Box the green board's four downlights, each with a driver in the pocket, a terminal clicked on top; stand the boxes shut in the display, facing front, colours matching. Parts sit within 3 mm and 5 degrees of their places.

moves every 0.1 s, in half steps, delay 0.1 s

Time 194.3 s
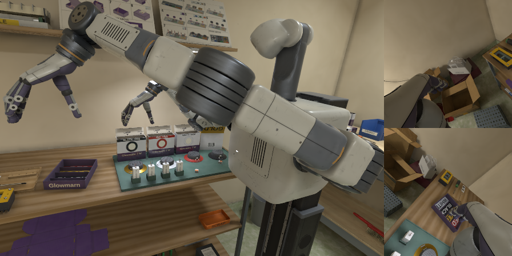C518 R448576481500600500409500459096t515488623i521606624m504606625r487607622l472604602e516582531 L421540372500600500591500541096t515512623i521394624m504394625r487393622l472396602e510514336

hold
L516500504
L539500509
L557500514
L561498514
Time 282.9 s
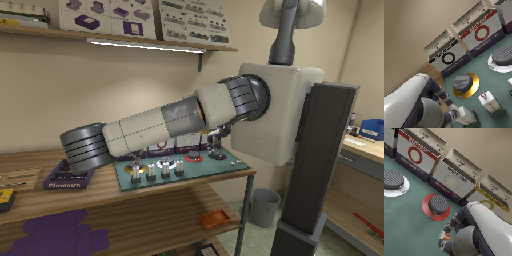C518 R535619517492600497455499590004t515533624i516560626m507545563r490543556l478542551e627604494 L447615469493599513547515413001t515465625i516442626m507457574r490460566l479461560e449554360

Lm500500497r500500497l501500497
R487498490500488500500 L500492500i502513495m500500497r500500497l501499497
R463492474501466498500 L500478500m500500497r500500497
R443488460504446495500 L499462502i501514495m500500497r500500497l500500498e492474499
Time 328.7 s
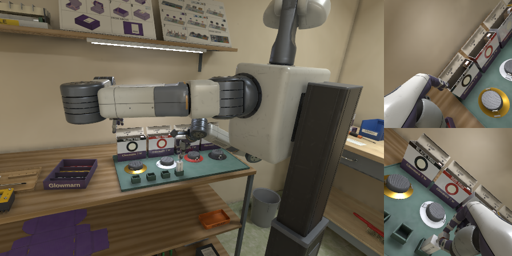C518 R495616491494599513456486588002t515535625i516559626m507544574r490540566l479539559e581603491 L422584487500600501508501400096t515512623i524398625m506394625r490460566l479461559e438534383

Rt501515494i502486494
Rt501514495m500500497r500500497l501500497
R500500500500506500500t501515495i502486495m500500497r500500497
R500500500500516500500m500500497r500500497l501501498
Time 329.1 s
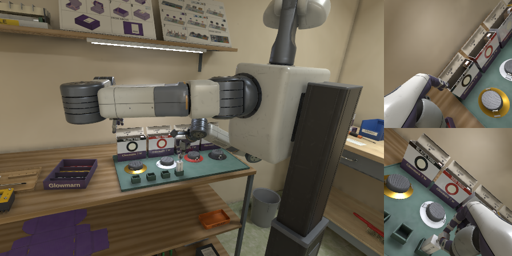C518 R495616491494599513456486588000t515536624i516557625m507544571r490540563l479539557e581603491 L422584487500600501508501400096t515512623i524398625m506394625r490460566l479461559e438534383

R500502500500518500500m500500497r500500497l500500498
R500508500500512500500
R500510500t502515495m500500497r500500497l500500498
hold
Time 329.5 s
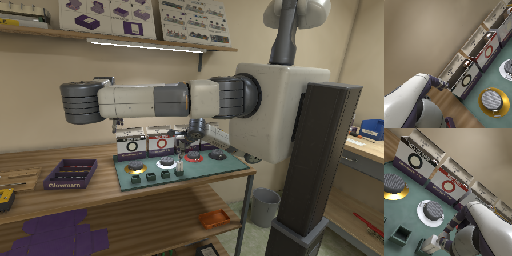C518 R495616491495599514464485592000t515536624i516557625m507544568r490540560l479539554e579603489 L422584487500600501508501400096t515512623i524398625m506394625r490460566l479461559e438534383

Rm500500497r500501498l500501498
hold
Rm500500497r499501499l500501499
hold
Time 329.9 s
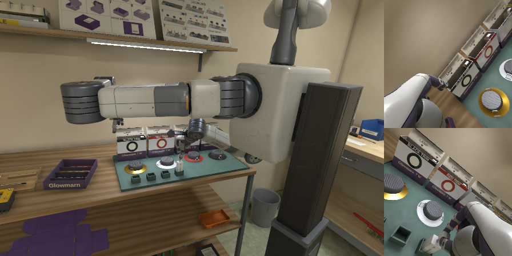C518 R495616491495599514465485592000t515536624i516557625m507544565r491541557l479540552e579603488 L422584487500600501508501400096t515512623i524398625m506394625r490460566l479461559e438534383

hold
Rm500501500r500501499l500501499
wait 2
R502514501t503518494i503482493r500501500
R502520501498502499500t505529487i506471486m500500501l501500501
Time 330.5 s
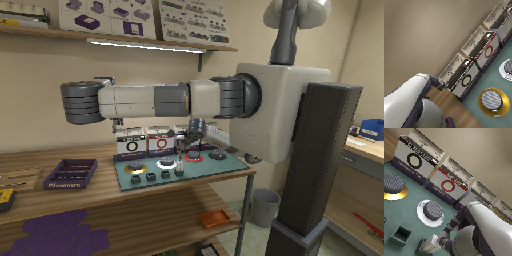C518 R495616491495599514465485592000t515536624i516558625m507545563r490542556l478542551e579604488 L422584487500600501508501400096t515512623i524398625m506394625r490460566l479461559e438534383

R504526502t506536481i508464479
R501530503499502497500t506536481
R503534503t505536481m500500499
R503534503l500500499
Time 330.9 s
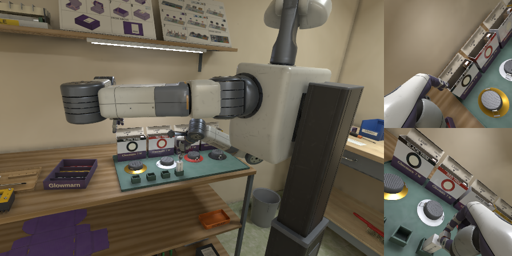C518 R495617491494599514466485593000t515538623i516558625m507545564r490543557l479542552e579604488 L423584487500600501508501400096t515512623i524398625m506394625r490460566l479461559e438534383

R503534503
R502532505
R502522505
R501510503500498496500
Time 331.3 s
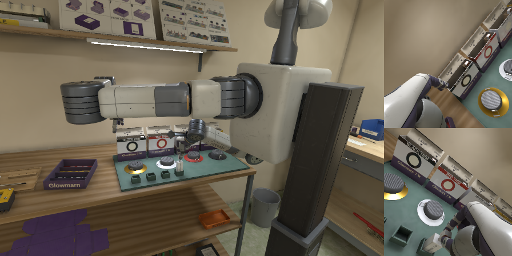C518 R495617491494599514466485593000t514540623i516559626m507545563r490543556l478542551e579604488 L423584487500600501508501400096t515512623i524398625m506394625r490460566l479461559e438534383

R501504503
R499502502499498497500
R501502503
L500500500
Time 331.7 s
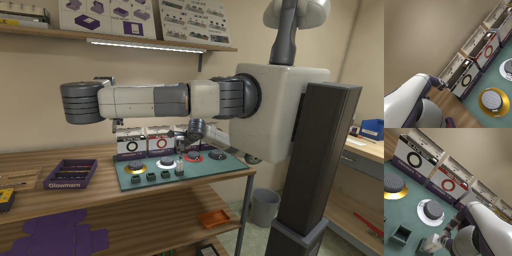C518 R495617491495599513465486593000t514539623i516559626m507545563r490543556l478542551e579604488 L422584487500600501508501400096t515512623i524398625m506394625r490460566l479461559e438534383

hold
hold
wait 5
R500502500t503522491i504476490
R500500500t501504499i501496499
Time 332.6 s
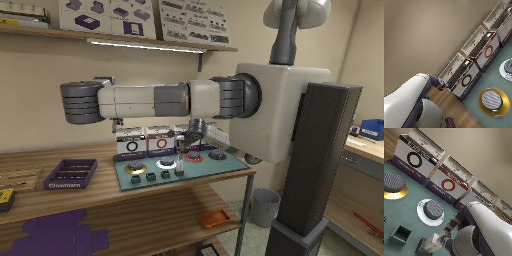C518 R495617491495599513465486593000t514539623i516559626m507545563r490543556l478542551e579604488 L422584487500600501508501400096t515512623i524398625m506394625r490460566l479461559e438534383

R499496502500498500500t500498500i499502500
R497492501t499496500i498503500
Rt499496499i498503499
hold
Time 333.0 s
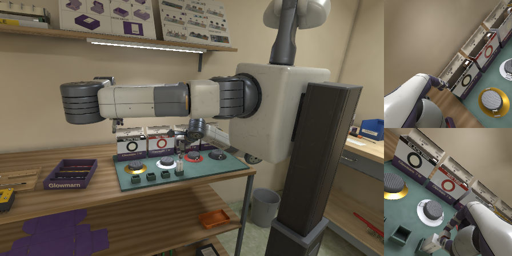C518 R495616491495599513464486592002t514536623i516562626m507545563r490543556l478542551e579604488 L422584487500600501508501400096t515512623i524398625m506394625r490460566l479461559e438534383

Rt500498500m500500502r500499502l500499501
Rt501498501i500499500m500497504r500498504l501497503
Rt501498501i500499500m499500505r500499503l501498505
Rt501498501m499498506r500499507l500499503
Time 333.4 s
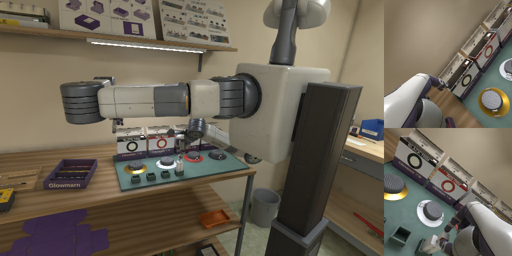C518 R495616491495599513464486592006t514533623i515564625m507544565r490542558l478540552e579604488 L422584487500600501508501400096t515512623i524398625m506394625r490460566l479461559e438534383

Rm499500507l500500502
Rl500500502
Rr500500502
Rm500501502l500500502
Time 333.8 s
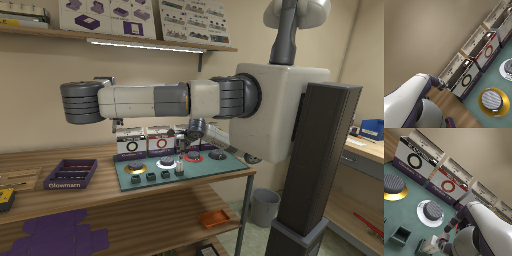C518 R495616491495599513464486592007t515531624i515563625m506543572r490541565l478539556e579604488 L422584487500600501508501400096t515512623i524398625m506394625r490460566l479461559e438534383

hold
Rl500500502
hold
hold
Rl501500501
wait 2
Rt500504500i501495500 Lt500497501i501500500m500504500
Li501500500
Rt500504500i500495500 Li500499500
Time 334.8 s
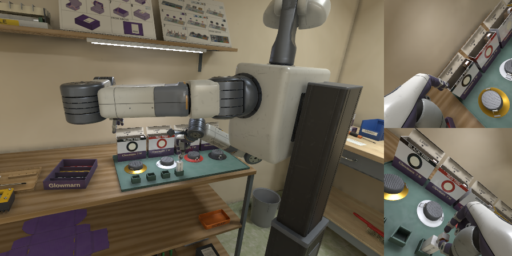C518 R495616491495599513464486592006t515532624i515562626m506544574r490541566l479539560e579604488 L422584487500600501508501400096t515512623i524398626m506394625r490460566l479461559e438534383

Rt500504500i500495500
Rt500502499i500496499
Rt501508498i502491497m500500498r500500498l500500498
Rt501513495i502487494m500500497r500500497
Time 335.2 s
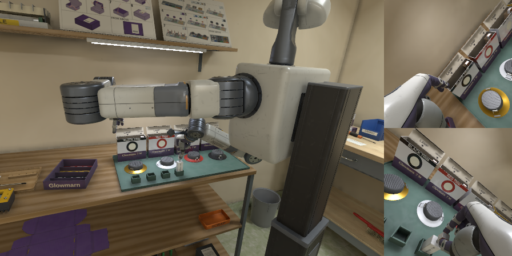C518 R495616491495599513464486592002t515534625i516558626m506544574r490541566l479539560e579604488 L422584487500600501508501400096t515509624i524397625m506397625r490460566l479461559e438534383

Rt501514495m500500497l501500497
R500496500t501515495i502487495m500500497r500500497e497496507 L502502501
R500480500m500500497r500500497l501501498e487488523 L507516505
R502456501m500500497r500500497l500500498e476478533 L513532510500498500500
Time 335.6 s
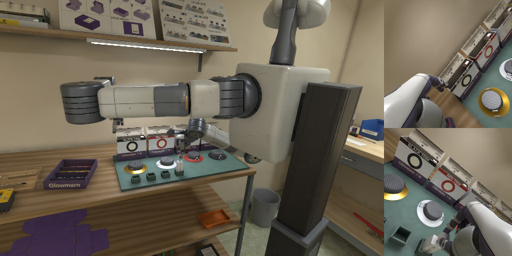C518 R495615491495599513464486592000t515535624i516557625m506544570r490540562l479539556e578603488 L422584487500600501508501400096t515509624i524397625m506397625r490460566l479461559e438534383

R502428505t502514496m500500497r500500497l500500498e474490496 L517546516500492500500
R509410515e478508442 L520552519500488500500
R532416543m500500497r500501497l500501498e498518436 L527562519500484500500
R556432575e519516473 L529566518500482500500
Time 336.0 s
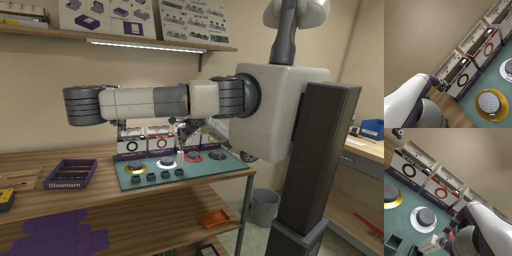C518 R496601493495599513464486592000t515535624i516557625m506544567r490540559l479540554e574602487 L426594491500600500513500401096t515509624i524397625m506397625r490460566l479461559e438537385

R573454601m500500497l500501498 L531572524500480500500
R577468609m500500497r499501498 L532574528499478502500
R578474611e558500569 L531572525499478502500
R577474609m500501499r499501499l500501499e562494570 L525564519500482500500
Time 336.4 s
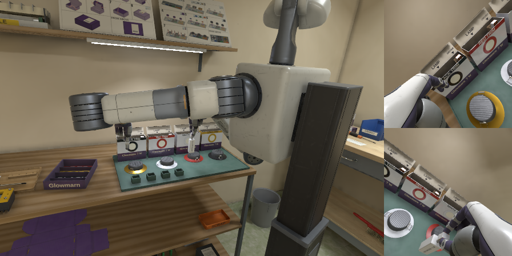C518 R510592512495599513464486592000t515535624i516557625m506544564r490542557l479541552e580604487 L432607495500600500527500404096t515509624i524397625m506397625r490460566l479461559e438542389

R577474607e562492564 L520558515500484500500
R577474607e563492553 L516552513500488500500
R577476607e561490551 L513546510500492500500
R577476607503498499500e561488546 L508538507502494501500
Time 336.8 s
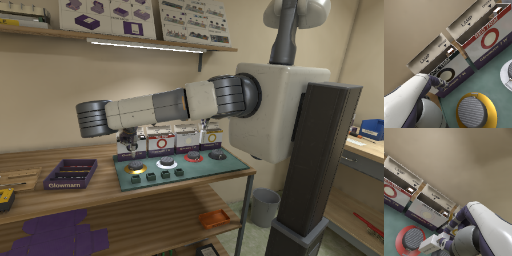C518 R525587533495599513464486592001t515535624i516557625m506545563r490542556l478542551e592603500 L436619498500600500536500407096t515509624i524397625m506397625r490460566l479461559e440548395

R579476610e560484544 L506526502
R579474610e557482540
R577474607e553478539
R576474606e551476538
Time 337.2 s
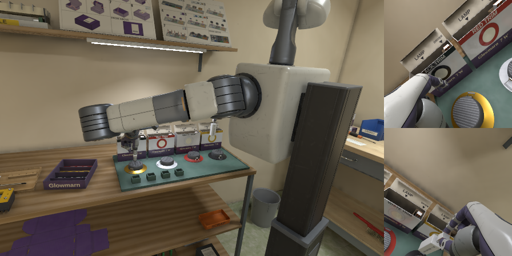C518 R541582554495599514463486592001t515535624i516557625m506545563r490542556l478542551e604600508 L437623498500600501538501408096t515509624i524397625m506397625r490460566l479461559e440551396

R570476608
R558480608
R531490599
R502498581
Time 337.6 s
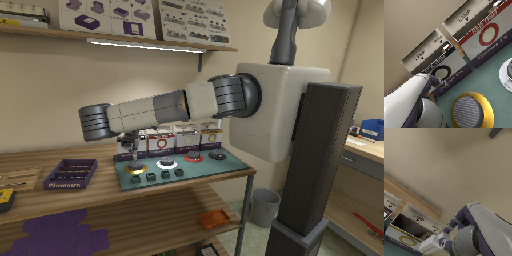C518 R554578575495599513463486592001t515535624i516557625m506545563r490542556l478542551e612595516 L437623498500600501538501408096t515509624i524397625m506397625r490460566l479461559e440551396

R486512557
R486518535
R491518516
hold
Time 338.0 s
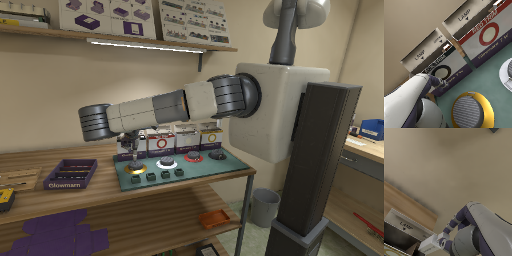C518 R552580585496599513463486592001t515535624i516557625m506545563r490542556l478542551e612592520 L436623498500600501538501408096t515509624i524397625m506397625r490460566l479461559e440551396

hold
hold
hold
hold
hold
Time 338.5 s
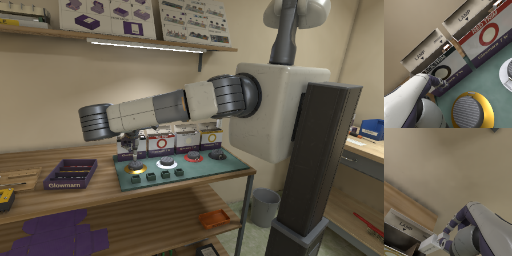C518 R552581586495599514463485592001t515535624i516557625m506545563r490542556l478542551e612592519 L437623498500600501538501408096t515509624i524397625m506397625r490460566l479461559e440551396

R500506500496498500500 L509532504498500499500t500493501i500504500m500505500
R498512499494498500500 L519562506e509526521
R497520501 L517578505i500504500m500505500
R499522502 L509566504t500497500i500504500m500505500
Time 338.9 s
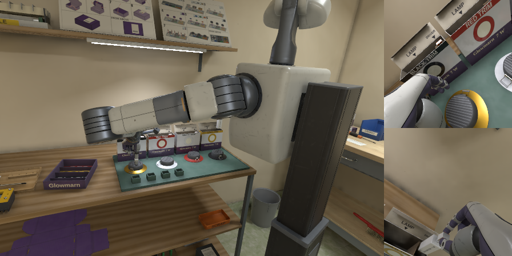C518 R552582585495599511462488592001t515535624i516557625m506545563r490542556l478542551e611592519 L439630499500600500538500408086t515503625i524401626m506402625r490460566l479461559e441554398

R504520502 L503540499t500497500i500505500m500505500
R508516501 Li500504500m500505500
R508518501 Lt500497500i500504500m500505500
R504526502 Li500504500m500505500
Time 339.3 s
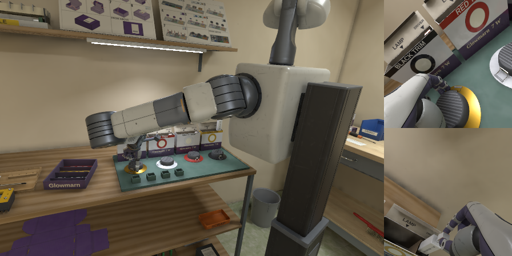C518 R552586586495599511462488592001t515535624i516557625m506545563r490542556l478542551e612594518 L439637499500600500538500408077t515500625i524407626m506408625r490460566l479461559e443558400

R498546499 Lt500497500i500504500m500505500
R496566498 Li500504500m500505500
R496580498 Lt500498500i500504500m500505500
R498580499 L500500500t500502500i500504500m501500500
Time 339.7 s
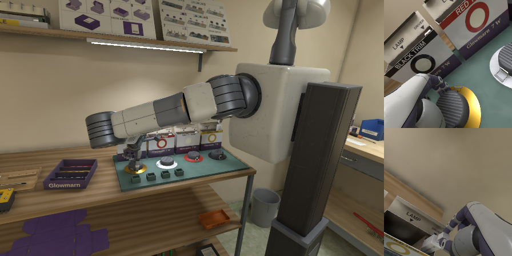C518 R552596586496599511462488592001t515535624i516557625m506545563r490542556l478542551e615597513 L439637499500600500538500408070t515497625i524412626m506413625r490460566l479461559e443558399

R500564500 Li500504500
R500540500 Li500504500m500499500
R500516500 Lt500499500i500501500m500502500
Lt500492501i500502500m500504500r500499498l500500499
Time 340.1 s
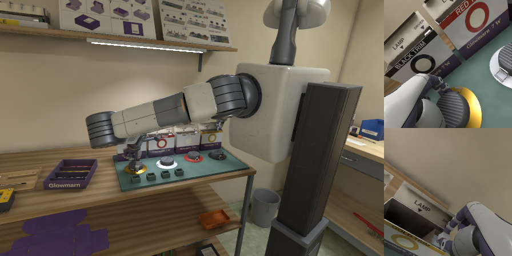C518 R552607586495599511462488592001t515535624i516557625m506545563r490542556l478542551e617600508 L439637499500600500538500408070t515500625i524416626m506413625r490460566l479461559e443558400

Lt501486500i500504500m500507499r500500497l501500497
Lt501485500i499506500m500506499
Li499507500m500507499r500500497l501499497
Rt501507498i501493498 Lt501476499i499513499m499513498r500500497
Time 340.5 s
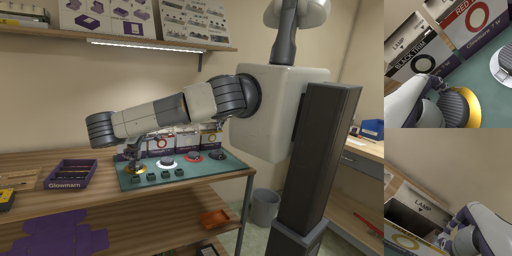C518 R552607586495599511462488592001t515535624i516557625m506545563r490542556l478542551e617600507 L439637499500600500538500408066t515497625i524415626m507415625r490460563l479461557e443558400

Rt499500500i500499500 Lt502461494i499520497m499520495r500500497l500500498
Rt500498500i500502500 Lt502457493i498522497m499521495r500500497l500500498
Rt500496500i499504500 Lt502455491i498523496m500522494l500500498
Lr500499497l500499498
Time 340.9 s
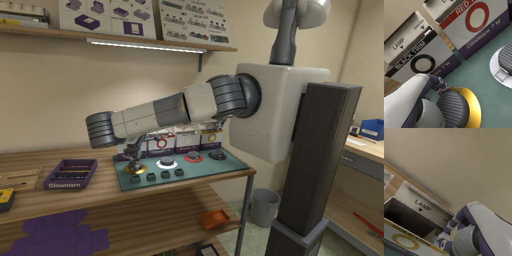C518 R552607586495599511462488592004t515533624i516559626m506545563r490542556l478542551e617600507 L439637499500600500538500408064t515496625i524417625m506416625r491460559l479460554e443558400

Ll500499498
Rm500500502r500498503l500500503 Lt503456491r499499498
Ri500501500m500497505r500498506l500499504
R501490498m500498508l501498506 L500486500
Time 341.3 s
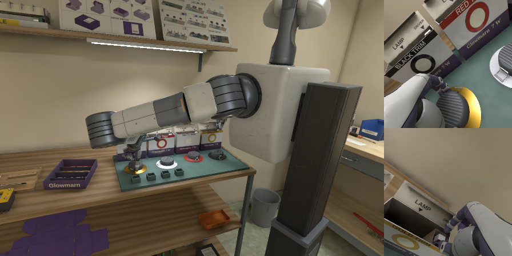C518 R552607586495599511462488592008t515531624i515562626m506545564r490541558l478542553e617600507 L439637499500600500538500408064t515496625i524417625m506416625r490459557l479459552e443558400

R502474494m500500505l501499503 L500458500r500498499l500499499
R502458486498496499500m500501504r500500502l500500502 L509428506497500490500
R502450475498490499500m500500502r500500502l500500502 L530408512492498473500
R498450462496484498500m500500502 L556410523488498454500
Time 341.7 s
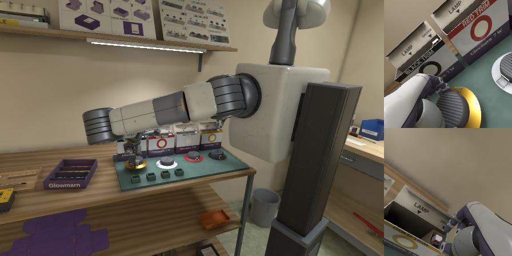C518 R552602584496599510461489591007t515531624i515563626m506544571r490540563l478540557e617599509 L441628500504600499538497408064t515496625i524417625m506416625r490457556l478458551e442555398

R495452448496478498500m500500502r500500502 L577428529485496442500
R490456435494470498500m500500502r500500502 L588446533483496435500e503488551
R487464426495464496500l501499501 L588460533483498435500
R485468420495462496500 L584462532486498434500
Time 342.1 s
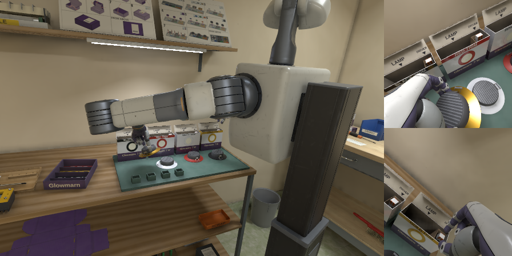C518 R551593573495600507446491584007t515531624i515563626m507543574r490540565l478540559e618598511 L457614504541590489535473410064t515496625i524417625m506416625r490457556l478458551e441549405

R486472419495462496500 L583466529486496434500
R486472417493460495500 L581466529486496434500
R486472417493460495500 L583468529486496434500
R485472420495462496500e504488517 L588468529486496434500
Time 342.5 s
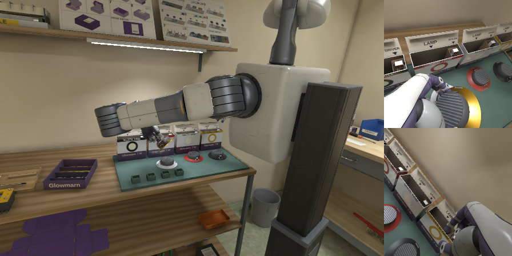C518 R548587557497600504426495567007t515531624i515563626m507543574r490540566l479539559e620597512 L474606510576563483520452415064t515496625i524417625m506416625r490457556l478458551e444554414

R484474427495466496500e518476529 L589468530486496434500
R487478432495472496500e528466537 L593466531487496436500
R490480440496478498500e526466537 L598466531489496437500
R491482449496484498500e521468532 L592468529491496449500
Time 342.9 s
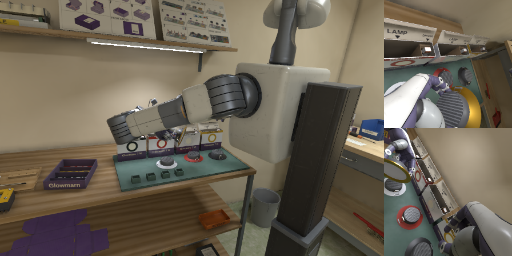C518 R545582543500600501413499550007t515531624i515563626m507543574r490540566l479539559e622593517 L493598516595523481498440420064t515496625i524417625m506416625r490457556l478458551e450562422

R492484456498488499500e516470530 L579472523493498465500
R494488467498492499500e513474522 L554478515497498481500
R497494481 L527488507499500491500
hold
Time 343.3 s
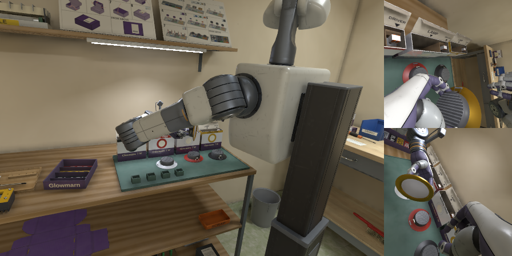C518 R544579535500600500410500543007t515531624i515563626m507543574r490540566l479539559e626587522 L507592520598500482486438423064t515496625i524417625m506416625r490457556l478458551e456568427

hold
hold
hold
Rt500495501i500507501m499500504
Rt500483502i501520502m499503521
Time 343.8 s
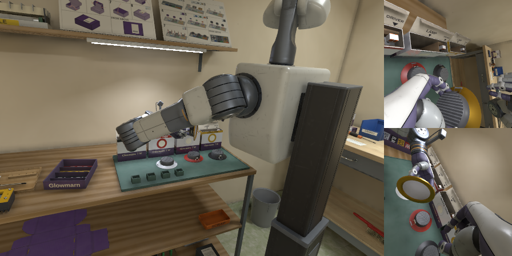C518 R544579534500600500410500543007t515531624i515563626m507543574r490540566l479539559e626587523 L507592520598500481485438423064t515496625i524417625m506416625r490457556l478458551e456569427

Rt500468501i503532501m498525543
Rt500464498i506531498m498548543
Rt501474496i506523496m501558527
Ri505511497m502537507 Lt504456491
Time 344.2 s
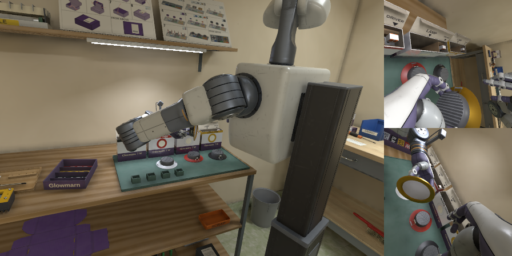C518 R544579534500600500410500543076t515496625i520597627m504577622r490540566l479539559e626587523 L507592520598500481485438423064t515496625i524417625m506416625r490457556l478458551e456569427

Ri503507498m502519501
Rt500498500m501506500
hold
hold
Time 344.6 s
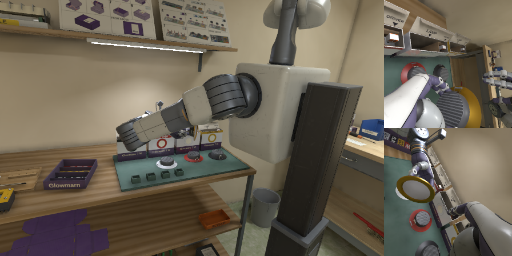C518 R544579534500600500410500543096t515488623i524606624m506606626r490540566l479539559e626587523 L507592520598500481485438423064t515496625i524417625m506416625r490457556l478458551e456569427

R476490484501496503500t500511502i500494501m500494500e492484519
R453478466502492505500t500517501i500488501m500488499e469480528
R426466448505484515500i500487501m500489500e443490522
R411460438508476523500t500510500i500489500m500488500e426506507
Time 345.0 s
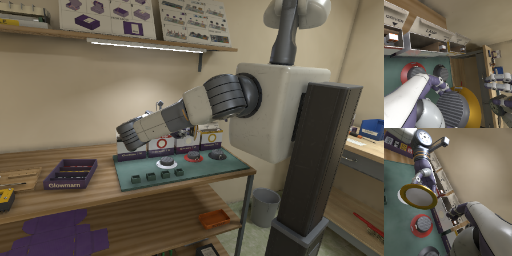C518 R538577531498600501408498540081t515501625i523596626m506597625r490540566l479539559e624584526 L507592520598500481485438423064t515496625i524417625m506416625r490457556l478458551e456569427

R403462435508470527500t500513500i500489500m500488500e424514497
R409470443508470527500t500515500i500490500m500488500 L500500500
R421490466504478521500t500512500i500489500m500488500
R438510488503488514500t500510500i500489500m500488500
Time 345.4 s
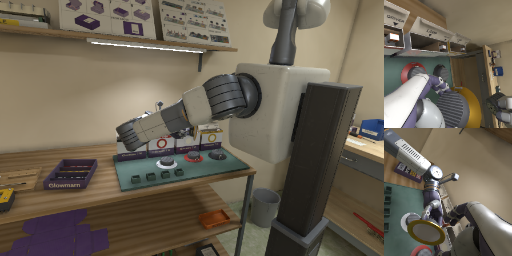C518 R519570519480598504404480521051t515516624i523582626m506583625r490540566l479539559e609586526 L507592520598500481485438423064t515496625i524417625m506416625r490457556l478458551e456569427

R464514498t500509500i500488500m500488500
R487508501501498503500t500509500i500487500m500488500
Rt500503499i500496499m500497499
R502500501t501517495i499490497m500491497r500501498l500500498
